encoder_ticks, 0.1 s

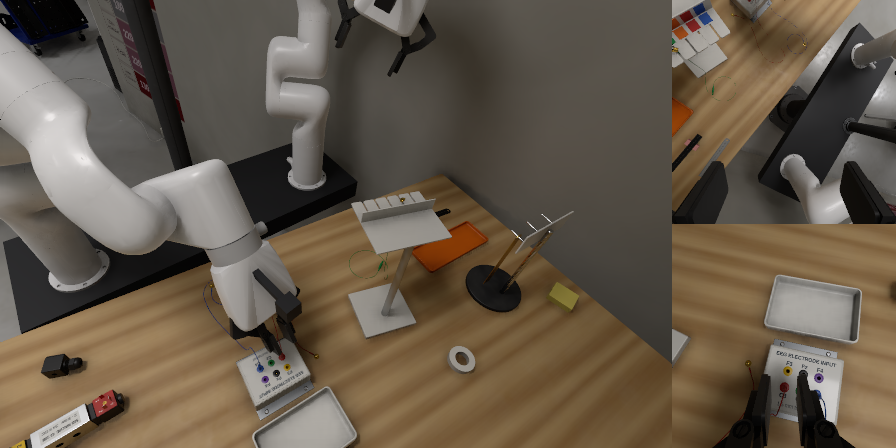R joints -14 3 42 128 -40 22 55, 564 -77 108, 57 6 -82, 12 -99 0, 22. L joints 40 -27 -26 94 12 106 -33, 357 232 409, -5 -39 -92, -80 -54 27, 89. Camera 790 -191 634, -50 47 -73, 61 79 9
1890,2084,2523,3501,1590,2294,2669,22,2508,1745,1757,3115,2186,3258,1676,89

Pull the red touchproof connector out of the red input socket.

1893,2085,2522,3499,1585,2298,2679,19,2508,1746,1757,3115,2187,3258,1676,89
